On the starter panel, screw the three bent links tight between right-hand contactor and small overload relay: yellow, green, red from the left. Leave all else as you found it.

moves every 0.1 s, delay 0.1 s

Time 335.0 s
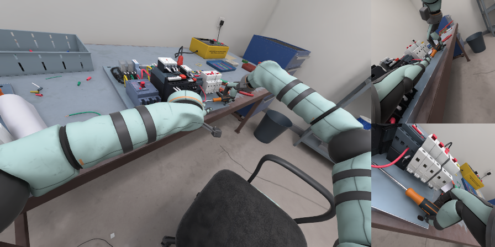C541 R568575378500600500470500595000t513538599i516544602m504544601e608538289 L533580336525594523479528406025t547413563i522379581m503371586e459550257 E472515

R499497498i500480490m500496499
Ri499479489m500496499
Rt500501500i499506502m500489491
Ri499511502m500487489
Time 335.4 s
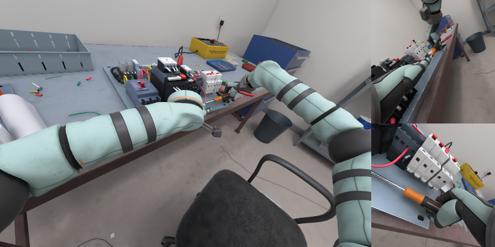C541 R568575378500600500470500595000t512538600i517543603m504542601e608538289 L533579336525594523479528406025t547413563i522379581m503371586e459550257 E472515

Ri498512502
Ri498511501m500490489
Ri500506501m501489487
Rt499501499i502500500m502489486
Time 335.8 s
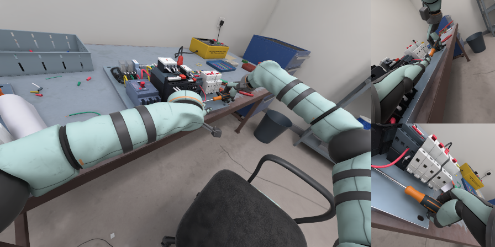C541 R568574378500600500470500595000t514538600i516554605m504531591e608538289 L533580336525594523479528406025t547413563i522379581m503371586e459550257 E472515

Ri502496500m503490486
Rm502492487
Ri500498500m502494489
Rm501496491
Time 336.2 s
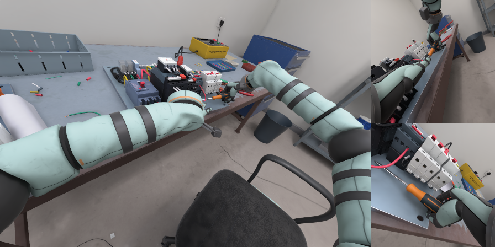C541 R568574378500600500470500595000t516538600i518552605m506525584e608538289 L533580336525594523479528406025t547413563i522379581m503371586e459550257 E472515

Ri500501500
Rm502495492
hold
Rt494477505
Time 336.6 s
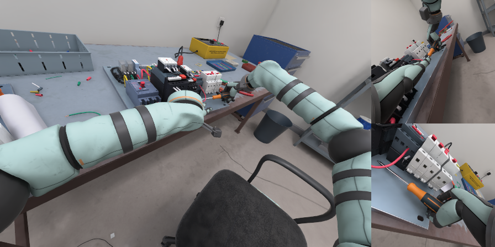C541 R568574378500600500470500595000t516539600i517552605m506525583e608538289 L533580336525594523479528406025t547413563i522379581m503371586e459550257 E472515

Rt493475505m502496492
Rt493477504
Ri500499500m502497490
Rt493489499
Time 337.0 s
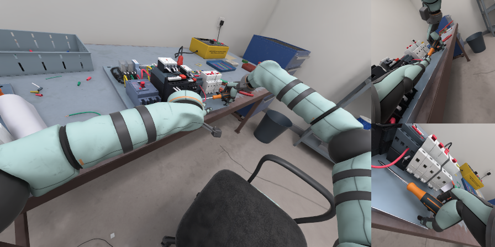C541 R568574378500600500470500595008t513517604i517552605m507521576e608538290 L533580336525594523479528406025t547413563i522379581m503371586e459550257 E472515

Rt494487499i501499500
Rt497494499i501499500
Rt500501500
Rt501506500m501500500
